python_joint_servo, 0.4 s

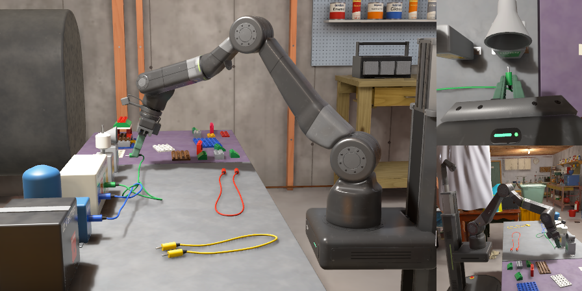R joints 23 50 56 14 56 -37, 691 -295 818, 37 6 -93, 14 -99 -1, 13. Torso joints 289. Base. Camera 421 1417 1189, 0 -98 -20, -100 0 -1
arm.servo_j([0.409, 0.865, 0.977, 0.240, 0.984, -0.649])
arm.gripper.move(0.013)
torso.move(0.289)
base.move(0.000, 0.000, 0.000)

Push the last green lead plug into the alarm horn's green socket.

arm.servo_j([0.393, 0.884, 0.961, 0.211, 0.959, -0.564])
arm.gripper.move(0.000)
